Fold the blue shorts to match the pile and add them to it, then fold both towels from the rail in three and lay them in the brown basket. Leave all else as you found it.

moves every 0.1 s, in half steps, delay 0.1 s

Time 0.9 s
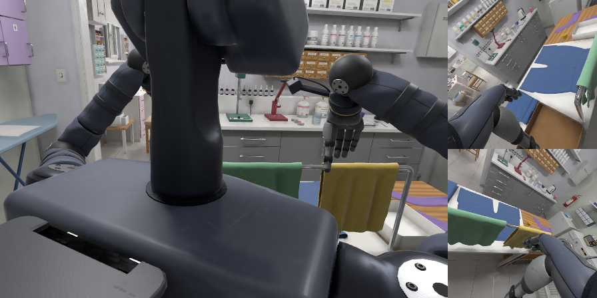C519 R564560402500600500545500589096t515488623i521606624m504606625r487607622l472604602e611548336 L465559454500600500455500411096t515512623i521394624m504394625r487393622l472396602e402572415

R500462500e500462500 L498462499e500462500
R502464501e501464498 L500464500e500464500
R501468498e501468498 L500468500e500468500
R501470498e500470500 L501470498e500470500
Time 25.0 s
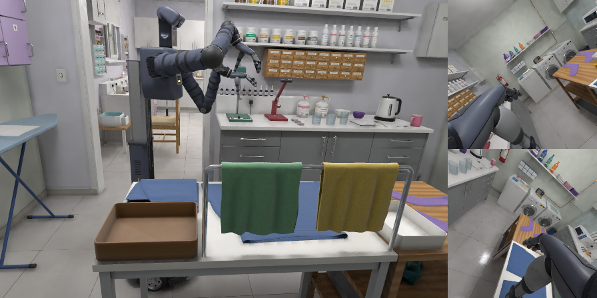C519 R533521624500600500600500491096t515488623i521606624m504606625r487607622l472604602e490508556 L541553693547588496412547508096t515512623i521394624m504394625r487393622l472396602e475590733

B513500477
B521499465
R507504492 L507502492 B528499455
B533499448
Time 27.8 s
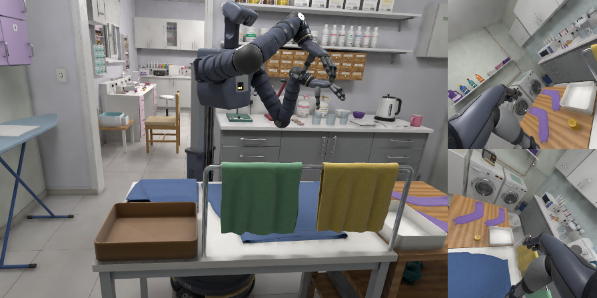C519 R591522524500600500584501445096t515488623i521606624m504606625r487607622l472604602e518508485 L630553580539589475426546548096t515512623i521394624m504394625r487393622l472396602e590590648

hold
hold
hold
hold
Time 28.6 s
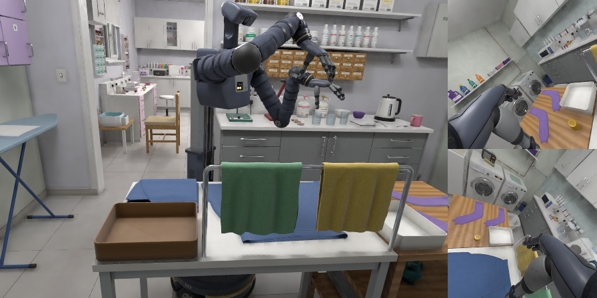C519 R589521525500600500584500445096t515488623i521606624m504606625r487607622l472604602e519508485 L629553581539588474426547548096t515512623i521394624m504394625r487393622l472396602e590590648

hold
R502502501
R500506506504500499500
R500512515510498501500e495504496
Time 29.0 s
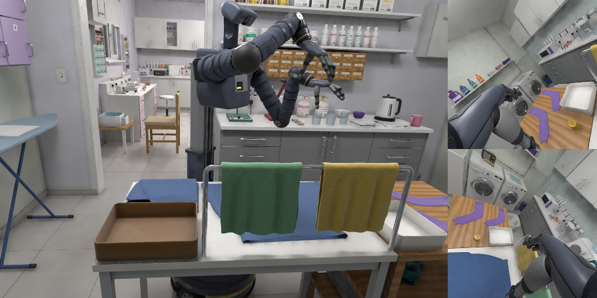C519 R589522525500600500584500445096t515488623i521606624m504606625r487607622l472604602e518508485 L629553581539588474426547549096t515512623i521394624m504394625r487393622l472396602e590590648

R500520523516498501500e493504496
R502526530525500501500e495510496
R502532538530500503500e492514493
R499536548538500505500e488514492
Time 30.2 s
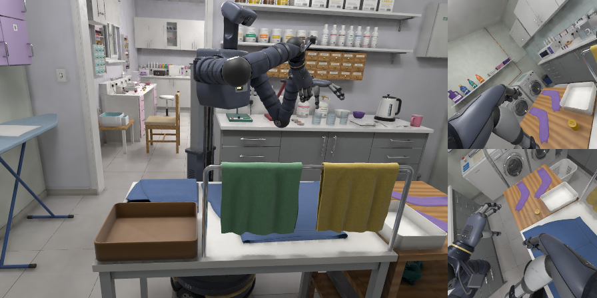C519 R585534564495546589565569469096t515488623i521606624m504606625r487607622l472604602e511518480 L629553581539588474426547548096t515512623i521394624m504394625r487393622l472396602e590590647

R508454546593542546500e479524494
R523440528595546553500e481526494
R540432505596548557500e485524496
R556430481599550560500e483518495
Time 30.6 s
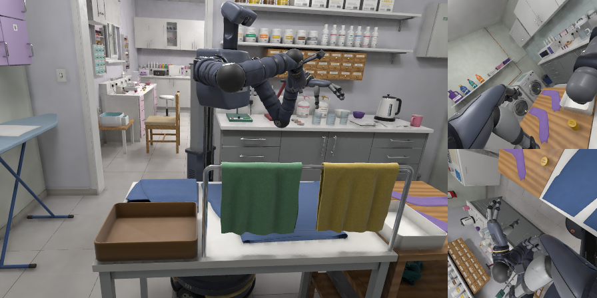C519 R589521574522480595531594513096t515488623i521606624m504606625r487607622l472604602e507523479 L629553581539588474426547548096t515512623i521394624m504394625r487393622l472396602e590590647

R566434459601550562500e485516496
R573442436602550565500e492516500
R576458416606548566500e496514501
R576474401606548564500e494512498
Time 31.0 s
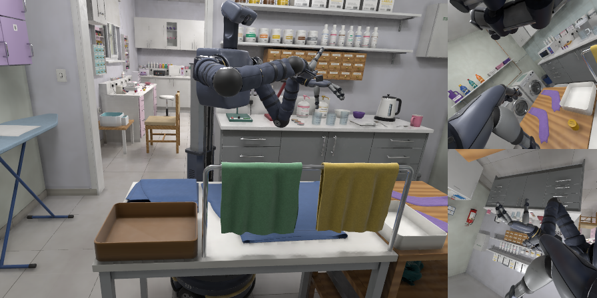C519 R605506561570445546506568573096t515488623i521606624m504606625r487607622l472604602e504526478 L629553581539588474426547548096t515512623i521394624m504394625r487393622l472396602e590589648

R571498391606548564500
R560520386607546562500
R549542387606546560500e499512502
R535560394602548557500e496506499
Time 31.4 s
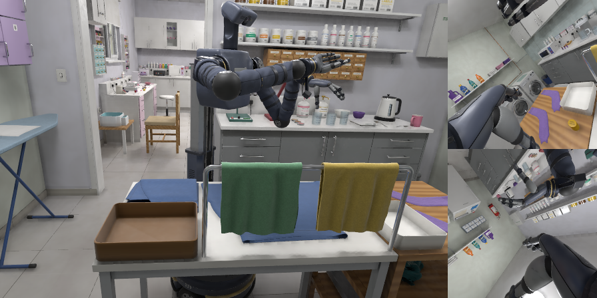C519 R621509535595478480520500598096t515488623i521606624m504606625r487607622l472604602e504529478 L629553581539588474426547548096t515512623i521394624m504394625r487393622l472396602e590590647

R520574404599548554500e496508499
R506586414594548550500e496510499
R493592425589550546500e501510502
R480596438583550545500e501510502
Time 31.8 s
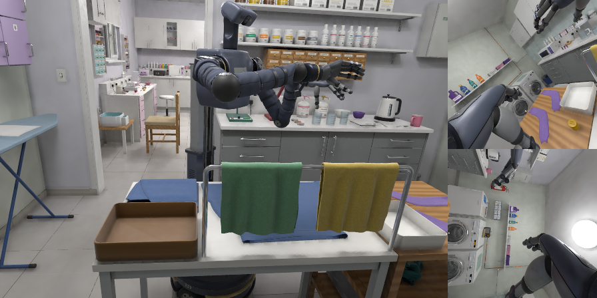C519 R624528513579541454561453564096t515488623i521606624m504606625r487607622l472604602e503530479 L629553581539588474426547548096t515512623i521394624m504394625r487393622l472396602e590590647

R468592451575550543500e498504499
R461586464566550538500e498504499
R457580475558548536500e500502500
R455572483550544535500
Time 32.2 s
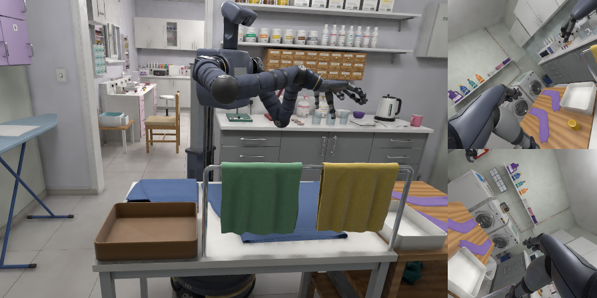C519 R615550504544583466589456507096t515488623i521606624m504606625r487607622l472604602e503532479 L629553581539588474426547548096t515512623i521394624m504394625r487393622l472396602e590590647

R453562489542540533500
R454554495537538530500
R457544498530534525500
R463534500523528521500
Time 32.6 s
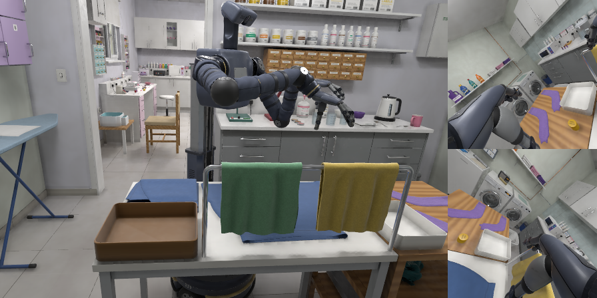C519 R604564503515598487593481469096t515488623i521606624m504606625r487607622l472604602e503534479 L629553581539588474426547548096t515512623i521394624m504394625r487393622l472396602e590590647

R468526501520522518500e500496500
R474520503515518515500
R481514501509512511500
R489508501504506507500
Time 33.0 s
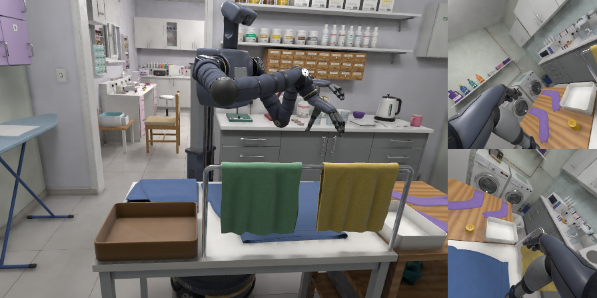C519 R597570503502600499588498452096t515488623i521606624m504606625r487607622l472604602e502534479 L629553581539588474426547548096t515512623i521394624m504394625r487393622l472396602e590589648

R496502501501504502500
hold
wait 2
R500502500 L500502500
R500508500e500508500 L500510500e502510499
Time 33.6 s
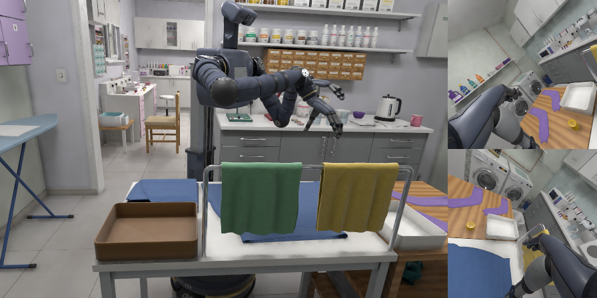C519 R596570504500600500587500450096t515488623i521606624m504606625r487607622l472604602e502534479 L629553581539588474426547548096t515512623i521394624m504394625r487393622l472396602e590589648

R500520500e500520500 L500522500e502522499
R501532498e500534500 L500532500e503534497
R501542498e500542500 L500540500e500542500
R500552500e500546500 L500550500e494548505
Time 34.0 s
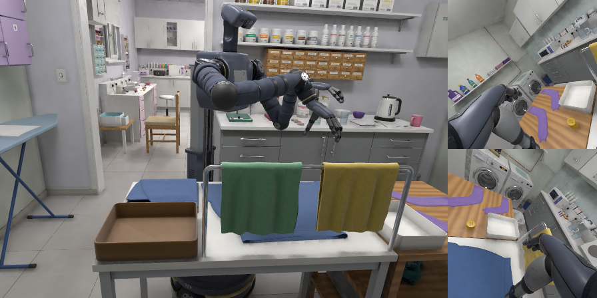C519 R596575504500600500587500450096t515488623i521606624m504606625r487607622l472604602e502538479 L629557581539588474426547548096t515512623i521394624m504394625r487393622l472396602e590594648

R500552500e500546500 L500552500e491548508
R499546502e500544500 L500546500e496544505
R499540502e500542500 L499542502e500540500
R500540500e500542500 L500540500e501542498
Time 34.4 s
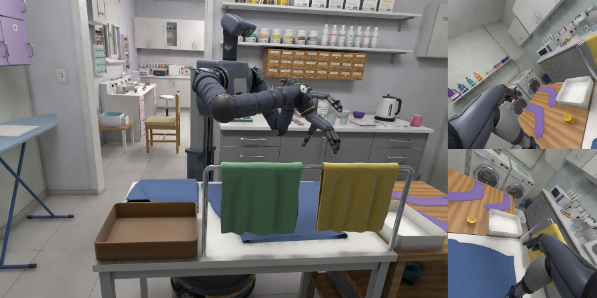C519 R596586503500600500587500450096t515488623i521606624m504606625r487607622l472604602e502549479 L629568581539588474426547548096t515512623i521394624m504394625r487393622l472396602e589604649

R500540500e500542500 L500542500e500542500
R500542500e500542500 L500542500e500542500
R500542500e500542500 L498542499e500542500
R500540500e500540500 L498540499e501540498
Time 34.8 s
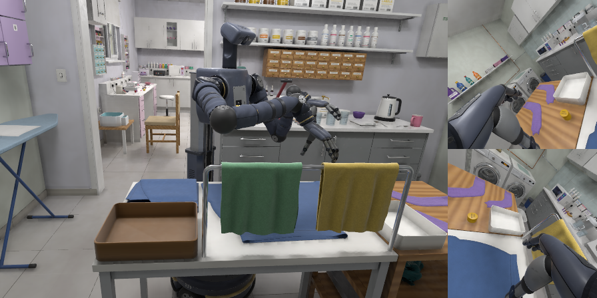C519 R596595503500600500587500450096t515488623i521606624m504606625r487607622l472604602e502558479 L629578581539588474426547548096t515512623i521394624m504394625r487393622l472396602e589614649

R500538500e500540500 L500540500e501540498
R500540500e500542500 L500540500e500542500
R500542500e500542500 L500540500e500540500
R500540500e500538500 L499538502e500540500
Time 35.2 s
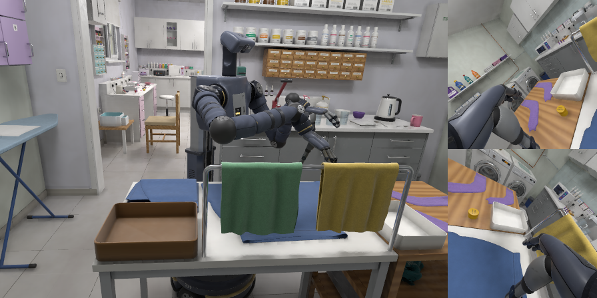C519 R596604503500600500587500450096t515488623i521606624m504606625r487607622l472604602e502567479 L629587581539588474426547548096t515512623i521394624m504394625r487393622l472396602e589623649

R499538502e500538500 L499538502e500540500
R499536502e500538500 L500538500e502538499
R500530500e500536500 L500532500e508536494
R500520500e501526498 L500520500e509526490
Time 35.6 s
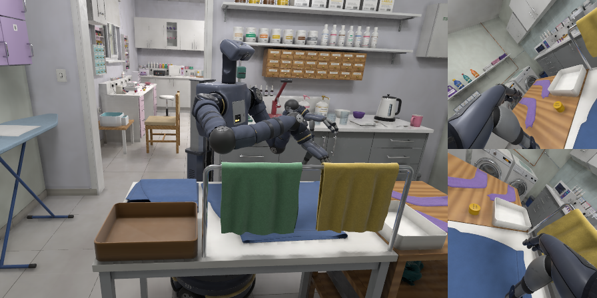C519 R596613504500600500587500450096t515488623i521606624m504606625r487607622l472604602e502576479 L629595581539588474426547548096t515512623i521394624m504394625r487393622l472396602e589631649

Re502514501
hold
hold
hold
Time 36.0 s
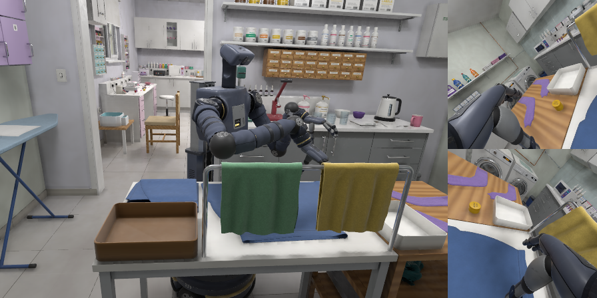C519 R596615504500600500587500450096t515488623i521606624m504606625r487607622l472604602e503579479 L629597581539588474426547549096t515512623i521394624m504394625r487393622l472396602e590634647

hold
R501504498t500504501i500496501m500496500r500496500l500497502 L500502500502504501500t500496501i500504501m500504500r500504500l500503502
R503506497t500512501i500488501m500488500r500488500l500491505 L500504500502508501500t500489501i500512501m500512500r500512500l500509505
R503508497t500511501i500488501m500488500r500488500 L502506501504510501500i500512501m500512500r500512500
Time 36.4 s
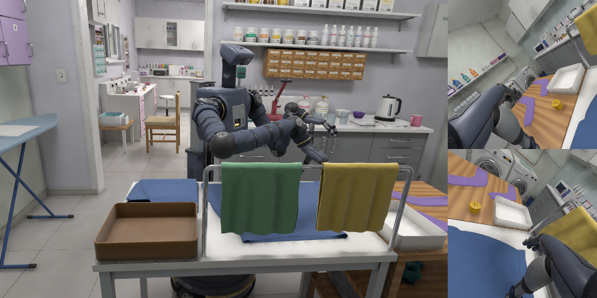C519 R596616503500600500587500450096t515489623i521605625m504606625r487606622l472604602e503579479 L629598581539589474427547550096t515511623i521395625m504394625r487394622l472396602e590634648

R506510495498500501500t500513500i500488500m500488500r500488500l501491504 L502506501505514504500t500487500i500512500m500512500r500512500l501509504
R508514494t500512500i500489500m500488500r500488500l501490503 L502508501505518504500t500488500i500511500m500512500r500512500l501510503
R509516492t500512500i500489500m500488500r500488500l501490502 L502512501506522502500t500487500i500511500m500512500r500512500l501509502
R509518490498500501500t500506500i500491500m500489500r500490500l500492501 L502514501508524502500t500493500i500509500m500511500r500510500l500508501
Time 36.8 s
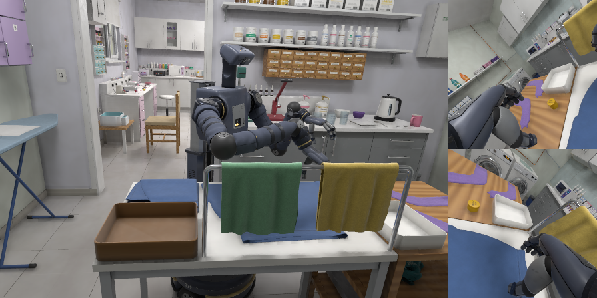C519 R597618502499600499587500450070t515504624i521589626m504590625r488590622l473592608e503580479 L629599581534590474432543559070t515496624i521411626m504410625r488410622l473408608e591634650

R509518490t500505500i500496500m500495500r500495500l500494500 L502514501509524505500t500495500i500504500m500505500r500505500l500506500
R509520490t500499500i500500499m500500499r500497500 L502516501509526505500t500499500i500500499m500500499r500503500
R510520488498500501500t500508500i500497500m500499500 L502518501507526504500t500492500i500504500m500501500
R510520488t500502500i500498500 L502520501507526504500t500498500i500502500
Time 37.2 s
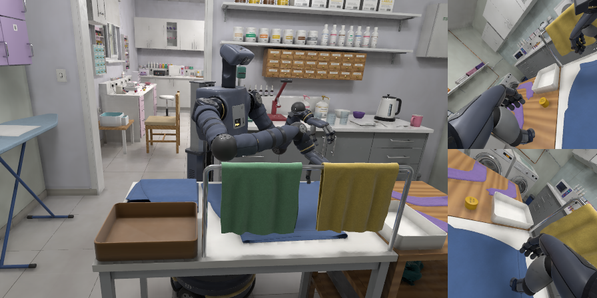C519 R599622500499600498587500450054t515512624i521581625m504581625r488581622l473582609e504582480 L629603581527593474443537573054t515488624i521419625m504419625r488419622l473418609e593633655

R510518488t500506499i500496500m500498500 L502522501509526505500t500495500i500504500m500502500
R508518486498500501500t500499500i500501500m500499500 L502522501509526505500t500502500i500499500m500501500
R508520486i500501500 L502522499507526504500t500501500i500499500
R510520486498498501500 L502524499507526504500
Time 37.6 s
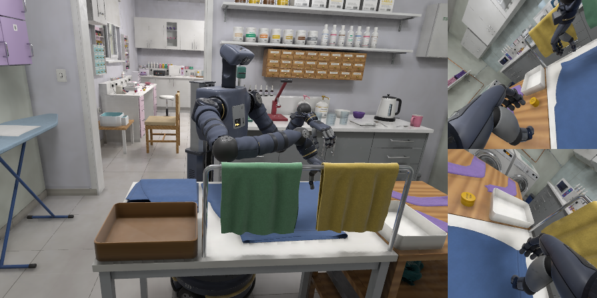C519 R601626497497600496587500450048t515516624i521578625m504580625r488580622l473582609e506583481 L629607581519595475458530585047t515484624i521422625m504421625r488420622l473418609e594631659

R508520486 L502526501510524503500
R508520486498500499500 L502526501510524503500
R509520484496500499500 L500526500509526505500
R509520484498500501500 L502528499509526505500
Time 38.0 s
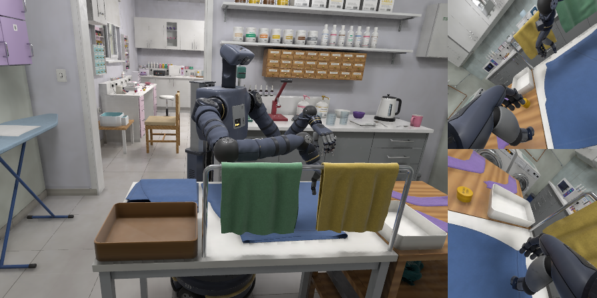C519 R603631494497600495587500451050t515514624i521579625m504579625r488580622l473582609e506585481 L629613581512597479475524594049t515485624i521421625m504421625r488420622l473418609e596630662

R508520486498500501500 L502528499507526504500
R509518484 L501528498507526504500
R507518483498500501500e506500502 L500528500509526505500
R507520483e506498502 L502530501509526505500
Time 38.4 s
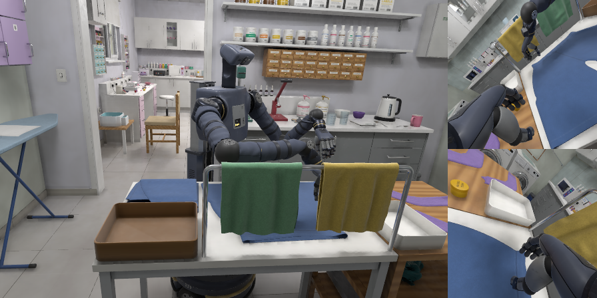C519 R605635490496600493587500451050t515514624i521579625m504579625r488580622l473582609e507587482 L629619581505598483494517598049t515485624i521421625m504421625r488420622l473418609e598628663

R507520483498500501500 L502532499510526503500
R507520483 L501532498508524502500
R507520483498500499500 L500530500508526502500e506498487
R507520481 L500532500506526500500
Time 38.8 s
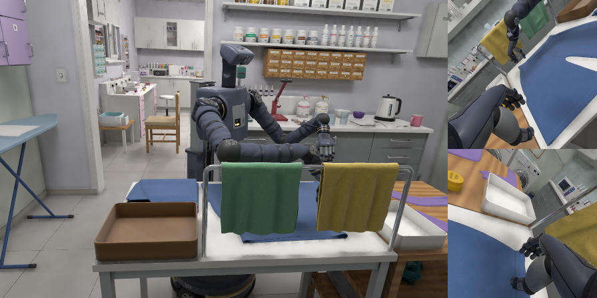C519 R606639487495600492587500451050t515514624i521579625m504579625r488580622l473582609e509587483 L629625581500599489510511599049t515485624i521421625m504421625r488420622l473418609e600626662

R507520481 L499534498504526499500
R506520479 L500538500504526499500
R506518479 L500540500504528499500
R506520479 L500542500505528497500
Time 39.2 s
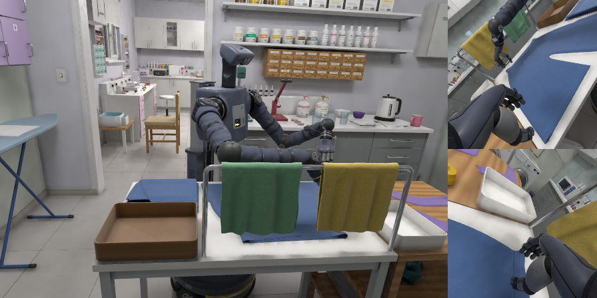C519 R608644482495599491587500451050t515514624i521579625m504579625r488580622l473582609e510589483 L629634581498600494532506594049t515485624i521421625m504421625r488420622l473418609e601626660

R506520479 L501542498503526497500
R506520479 L501544498502526499500
R506518479 L498542499504524499500
R505514483 L498536499502520499500
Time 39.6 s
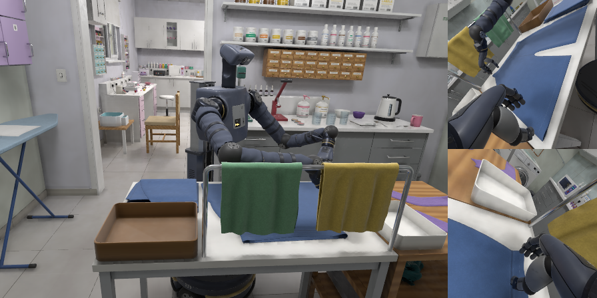C519 R609648478495599491587500451050t515514624i521579625m504579625r488580622l473582609e511590484 L629642581499600497549503587049t515485624i521421625m504421625r488420622l473418609e602625658

R504510487 L500528500502516499500
R503508488 L500520500502512499500
R502506492 L500514500501508498500
R499504496 L500508500500504500500
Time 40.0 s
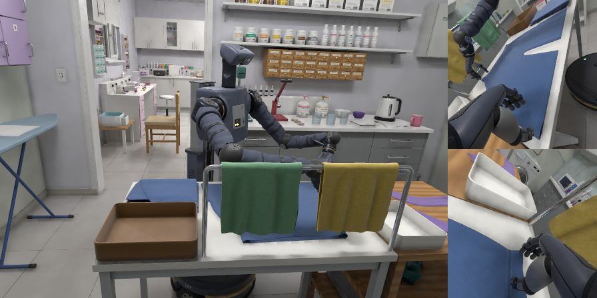C519 R611651474495599491587500451050t515514624i521579625m504579625r488580622l473582609e511591485 L629650581499600500562500578049t515485624i521421625m504421625r488420622l473418609e602625657

L499504502500502500500
hold
hold
R506500502502498501500 L504498501500506500500
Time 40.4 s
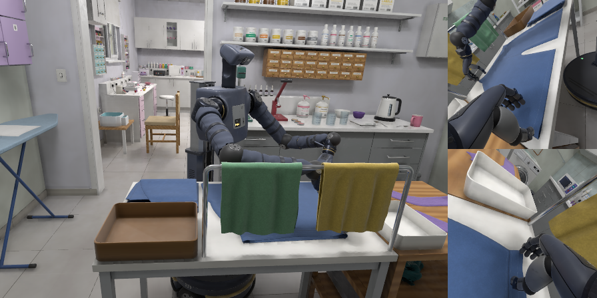C519 R610651473495599491587500451050t515514624i521579625m504579625r488580622l473582609e511591485 L629651581500600500564500577049t515485624i521421625m504421625r488420622l473418609e602625657

R513500504501496502500 L506500502499512502500
R519500506503494503500 L507502504499516504500
R519500507503492503500 L509502505497520503500
R517500507504490501500 L509502505497524503500
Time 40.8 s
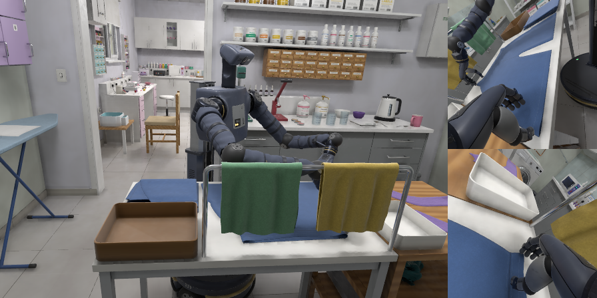C519 R613652474494600492589502454050t515514624i521579625m504579625r488580622l473582609e514591486 L630652581498600499570502572049t515485624i521421625m504421625r488420622l473418609e603623655

R512500503504492501500 L507502504498524501500e517484490
R508502502503492503500 L504502501498520501500e518482495
R504504501503492503500 L502506501498516501500
R500510500 L501512502499510502500
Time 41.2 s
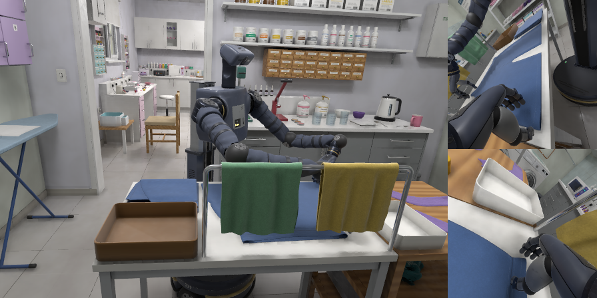C519 R615652475493600495591504459050t515514624i521579625m504579625r488580622l473582609e517591487 L632652582497600498580504560049t515485624i521421625m504421625r488420622l473418609e607620653

R498516501 L500514500
R498518499 L500514500
R498516499 L500512500
L500508500
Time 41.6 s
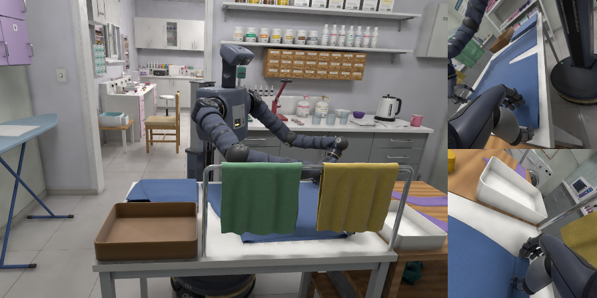C519 R616654475492600495592506462050t515514624i521579625m504579625r488580622l473582609e517592488 L632655582495600497583505555049t515485624i521421625m504421625r488420622l473418609e607620652

hold
R500500500
hold
hold
R498502501 L500504500
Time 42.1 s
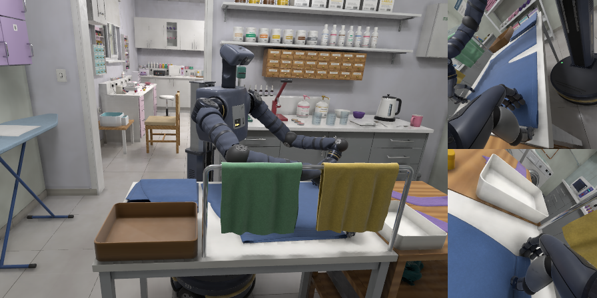C519 R615656475492600495592506461050t515514624i521579625m504579625r488580622l473582609e517593488 L632656582496600497583505555049t515485624i521421625m504421625r488420622l473418609e607620652

R498504501 L500508500
R500504500 L498510499
R500504500 L498510499
R500506500 L498512499
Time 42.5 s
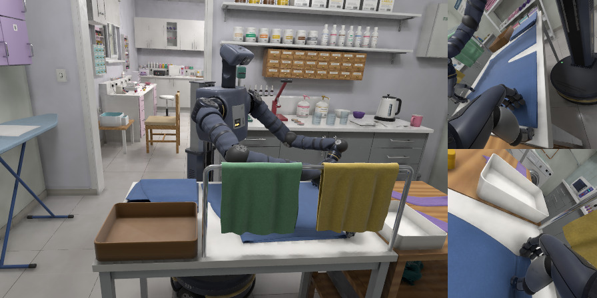C519 R615656475492600495592505462050t515514624i521579625m504579625r488580622l473582609e517593488 L632657582496600497583505555050t515486624i521421625m504421625r488420622l473418609e607620652

R501508498 L500514500
R501510498 L500512500
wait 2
R498510499 L499510502
hold
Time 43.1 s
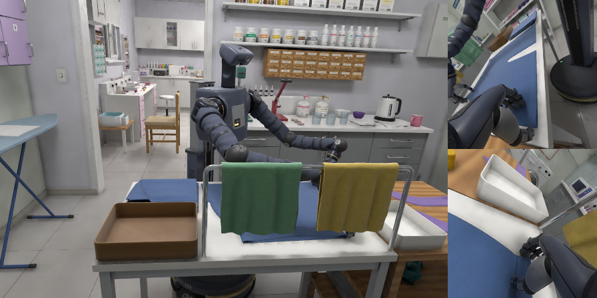C519 R615657475493600495592504462050t515514624i521579625m504579625r488580622l473582609e517594488 L632657582497600498583504555050t515486624i521421625m504421625r488420622l473418609e607620652

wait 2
R498512499500500500500t500505500i500495500m500495500r500495500l500494500 L500512500502500501500t500495500i500505500m500505500r500505500l500506500
R498510499498500493500 L500512500503500497500
R498510499496500493500m500495500r500495500 L498510499504500495500i500505500r500505500
Rt500505500i500495500m500495500r500495500l500495500 Lt500495500i500505500m500505500r500505500l500505500
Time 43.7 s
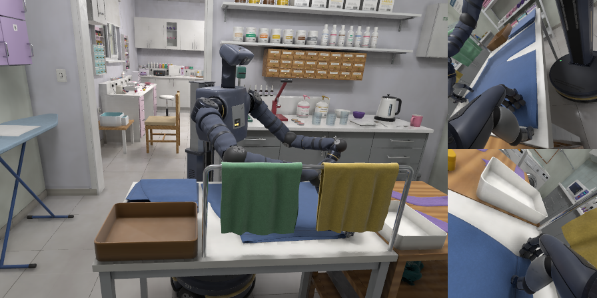C519 R615657475497600494592500462044t515516625i521576625m504575625r488576622l473576609e515594488 L632657582499600499583502555045t515483624i521423625m504423625r488424622l473423609e607620652

Ri500496500m500495500r500495500l500495500 L503512503t500496500i500505500m500505500r500505500l500505500
R501510498t500505500i500496500m500495500r500495500l500495500 Li500505500m500505500r500505500l500505500
R501508498t500506500i500496500m500495500r500495500l500495500 Lt500496500i500505500m500505500r500505500l500505500
Ri500496500m500495500r500495500l500495500 L503514503t500496500i500506500m500505500r500505500l500505500
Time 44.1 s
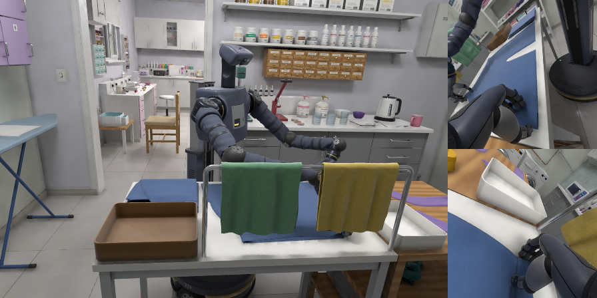C519 R615657475498600493592500462038t515517625i521571625m504570625r488570622l473571609e515594487 L631657582499600499583502555038t515479624i521426626m504426625r488430622l473429609e606621652

Rt500506499i500496500m500495500r500495500l500495500 Lt500496500m500505500r500505500l500505500
R501510496t500502499i500496500m500495500r500495500l500495500 L505514504t500496500i500506500m500501500r500505500l500505500
Ri500496500m500495500r500495500l500495500 Lt500496500i500501500r500505500l500505500
Rt500502500i500496500m500495500r500495500l500495500 L505512504t500496500r500505500l500505500
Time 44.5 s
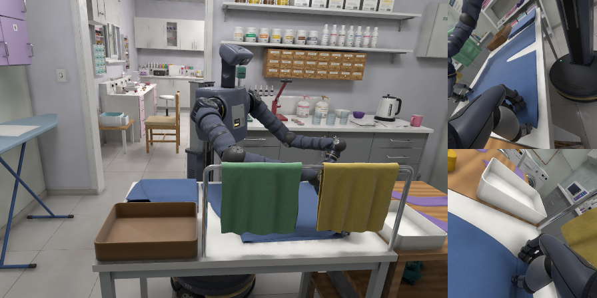C519 R615657475498600493592500462032t515518624i521566625m504564625r488564622l472565609e515594487 L631657581499600498583502555032t515475624i521427626m504427626r488436622l473435609e606621652

Rt500502500i500496500m500495500r500495500l500495500 Lt500496500r500505500l500505500
R501510498i500496500m500495500r500495500l500495500 Lt500496500m500501500r500505500l500505500
Ri500495500m500495500r500494500l500495500 Lt500496500r500505500l500505500
Ri500495500m500495500r500494500l500495500 Lt500496500r500505500l500505500
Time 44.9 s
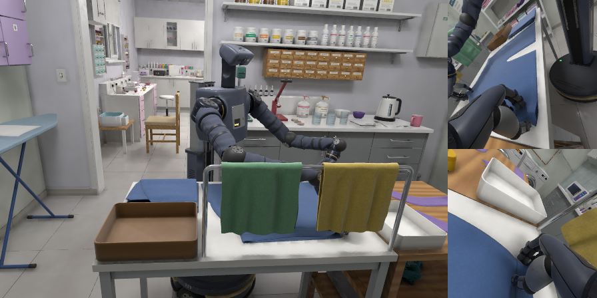C519 R615657475498600493592500462028t515517624i521561625m504559626r488558622l472559609e515594487 L631657582499600498583502555029t515470624i521426626m504426626r488442622l472441609e606621652

Ri500495500m500494500r500494500l500495500 L505514504t500496500r500505500l500505500
Ri500495500m500494500r500494500l500495500 Lt500496500r500506500l500505500
Ri500495500m500494500r500494500l500495500 L503512503t500496500r500506500l500505500
Ri500494500m500494499l500496500 Lt500495500m500501500r500506500l500505500
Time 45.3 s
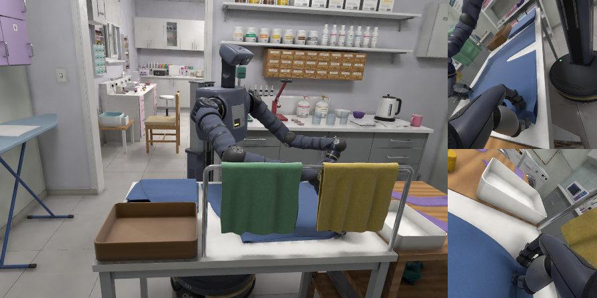C519 R615657475498600493592500462021t515518624i521556626m504552626r487551622l472552609e515595487 L631657582499600498583502555025t515466625i521426626m504426626r487448622l472447609e606621652

Ri500494499m500495499 Lt500495500
Ri500494499 Lt500495500
Rt501512499 L503514503t500495500
R501508498t502524496i499491497m500496498 Lt500495500
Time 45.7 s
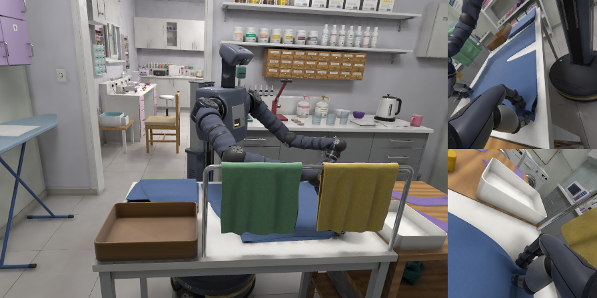C519 R615657475498600493592500462015t515518624i521550625m504547625r488547622l472549609e515595487 L631657582499600498583502555020t515461625i521426626m504426626r488453622l472451609e606621652

Rt503536490i499486493m501492496 Lt500494500
R503510497t503536488i498484492m501492496
Ri499486493 Lt500496500r500497500l500498500
Lt501489495i500510498m500506499r500481500l500482500
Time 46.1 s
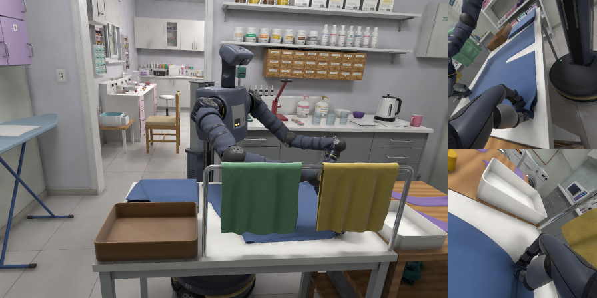C519 R615657475498600493592500462001t515530623i519546624m506545624r488547622l472549609e515595487 L631657582499600498583502555015t515456625i521426626m504426626r488453622l472452609e606621652

Rt503530488 Lt502477490i500516497m500509498r500482500
Rt503531488 Lt504470484i500521495m500512497
L503512503t503478488r500494500
hold
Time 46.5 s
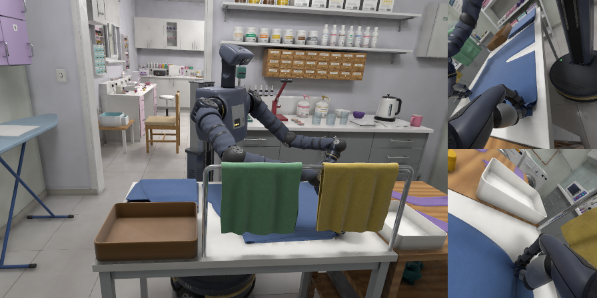C519 R615657475498600493592500462000t516530624i521545624m506545625r488547622l472549609e515595487 L631657582499600498583502555000t515444621i521430625m504429625r488439621l472434609e606621652

hold
R499506498 L501506502
R498502499 L498500501
R496496499500500500500 L493490502503500497500
R492490500501500498500 L489478501
R487482501 L484468499501502496500e509488513
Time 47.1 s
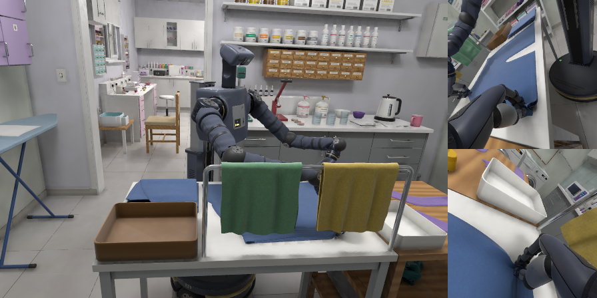C519 R615656475497600493592500462000t516530624i522546624m506545625r488547622l472549609e514594487 L631656582500600500583500556000t515444621i521431625m504429625r487438620l472434609e606621653

R487478501501500498500 L480462498e513482518
R487474501501500496500 L478460498501500496500e511486513
R485476502 L478460496501500496500e506492508
R485476502499500498500 L474460495499500496500e509486511
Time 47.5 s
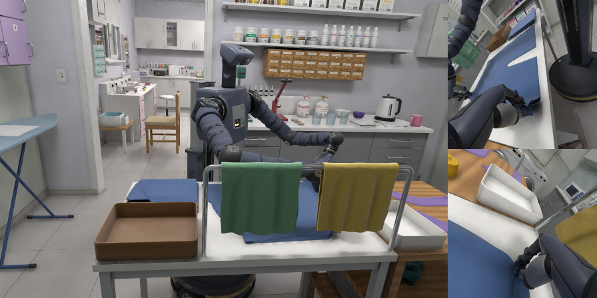C519 R612652476500600494592498462000t516531624i522546624m506545625r488547622l472549609e510593485 L627648581503600500583497555000t515444621i521431625m504429625r487437621l472434609e608618656

R485476500499500498500 L474460497e513480514
R485476502501500498500 L473462499501500498500e512484510
R483476501501500498500 L472462496501500496500e510490503
R483476501501500498500 L472464496501500496500e511484505
